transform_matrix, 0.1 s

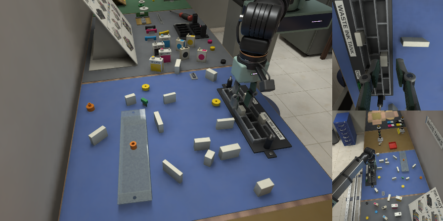R 634 -449 61, 0 0 -100, 0 -100 0, 30. Base. Camera 1093 -734 480, -74 11 -66, 17 98 -2
matrix: 1.000 0.003 0.002 0.634 0.003 -1.000 0.001 -0.449 0.002 -0.001 -1.000 0.061; gripper: 0.030
base: 0.000 0.000 0.000

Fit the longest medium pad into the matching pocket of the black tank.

matrix: 1.000 0.029 0.002 0.631 0.029 -1.000 0.001 -0.511 0.002 -0.001 -1.000 0.084
